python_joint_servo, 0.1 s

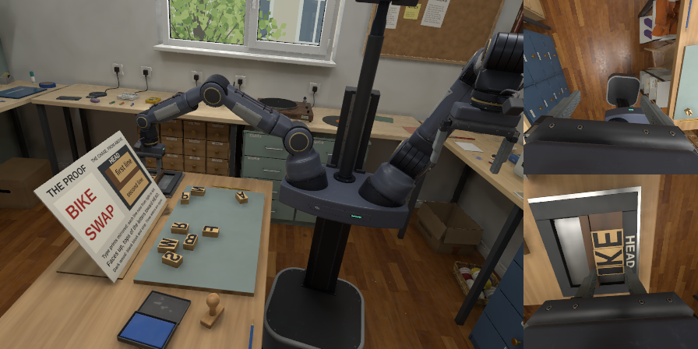R joints 73 45 -18 54 12 62 -100, 147 -775 40, 0 0 -100, 22 -97 0, 49. L joints -16 15 0 69 -19 101 13, 443 219 415, 0 0 -100, 0 -100 0, 110. Torso joints 573. Base. Camera 1176 -52 667, -87 -21 -45, -28 96 8
right.servo_j([1.265, 0.788, -0.316, 0.949, 0.202, 1.083, -1.742])
right.gripper.move(0.049)
left.servo_j([-0.284, 0.260, -0.005, 1.212, -0.340, 1.759, 0.231])
left.gripper.move(0.110)
torso.move(0.573)
base.move(0.000, 0.000, 0.000)

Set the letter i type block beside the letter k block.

right.servo_j([1.265, 0.789, -0.316, 0.947, 0.202, 1.083, -1.742])
right.gripper.move(0.046)
